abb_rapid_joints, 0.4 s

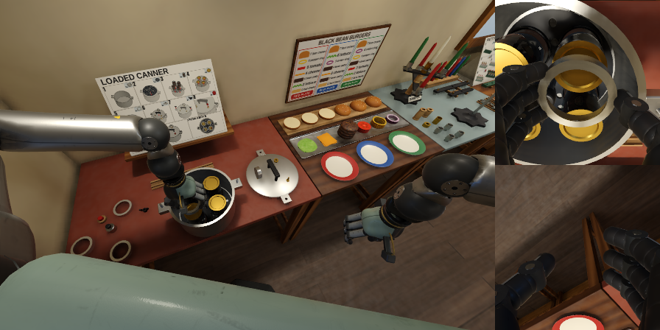R joints 107 64 -126 135 -69 -10 70, 354 -296 1009, 1 1 -100, 6 100 1, 45, tips 0 -30 145, 23 32 147, 0 32 147, -23 33 147. L joints 89 58 -110 127 -72 -12 93, 386 258 982, 1 -2 -100, -43 90 -2, 66, tips 0 42 145, 23 -35 146, 0 -42 147, -23 -34 146. Torso joints 873. Base. Camera 128 12 1591, 59 10 -80, 16 -99 0
T_ROB_R: MoveAbsJ [107.0,64.5,-126.4,134.9,-69.2,-9.8,69.7], vmax, fine, tool0;
T_ROB_R: g_MoveTo 45.2;
T_ROB_R: Set_thumb [0.0,-30.5,145.3];
T_ROB_R: Set_index [23.0,32.5,146.9];
T_ROB_R: Set_middle [0.0,32.5,147.0];
T_ROB_R: Set_ring [-23.0,32.5,146.7];
T_ROB_L: MoveAbsJ [89.4,57.9,-109.7,127.2,-72.5,-12.5,92.7], vmax, fine, tool0;
T_ROB_L: g_MoveTo 66.2;
T_ROB_L: Set_thumb [0.0,42.1,144.7];
T_ROB_L: Set_index [23.0,-35.0,146.4];
T_ROB_L: Set_middle [0.0,-41.8,146.6];
T_ROB_L: Set_ring [-23.0,-34.4,146.3];
Set_torso [872.8];
Set_base [0.0,0.0,0.0];

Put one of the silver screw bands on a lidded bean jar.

T_ROB_R: g_MoveTo 45.3;
T_ROB_R: Set_thumb [0.0,-30.5,145.2];
T_ROB_R: Set_index [23.0,32.7,147.1];
T_ROB_R: Set_middle [0.0,32.2,146.2];
T_ROB_R: Set_ring [-23.0,33.2,147.0];
T_ROB_L: MoveAbsJ [83.7,56.7,-111.4,124.4,-68.1,-17.6,89.7], vmax, fine, tool0;
T_ROB_L: g_MoveTo 51.7;
T_ROB_L: Set_thumb [0.0,15.6,138.9];
T_ROB_L: Set_index [23.0,-19.7,143.5];
T_ROB_L: Set_middle [0.0,-25.1,144.6];
T_ROB_L: Set_ring [-23.0,-20.0,143.5];
